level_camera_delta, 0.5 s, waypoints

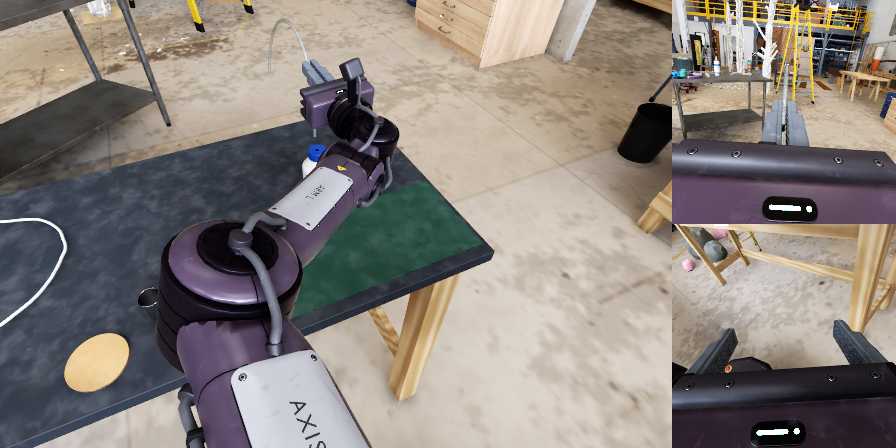R 489 572 134, -87 43 24, 35 20 91, 110. L -46 305 651, -46 -14 87, 88 0 47, 4. Camera 593, -1 73 68, 100 1 0

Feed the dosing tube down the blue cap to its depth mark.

R500500500500500500500 L500500500500500500496
